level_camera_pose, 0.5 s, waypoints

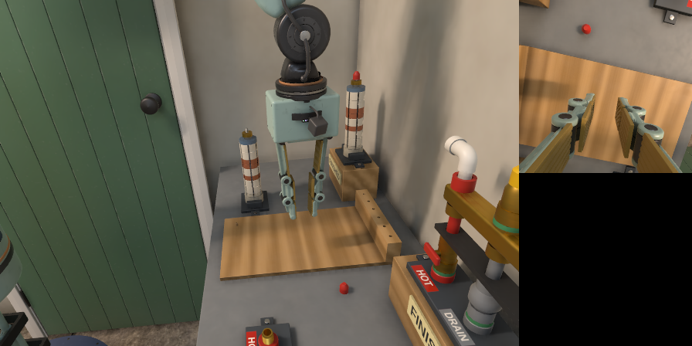R 57 392 591, -2 100 1, -99 -1 -13, 32. Base. Camera 534, -4 46 89, 100 9 0
R514598398498600501401499487032 B500500500

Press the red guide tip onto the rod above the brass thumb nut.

R531615370500600500411500454032
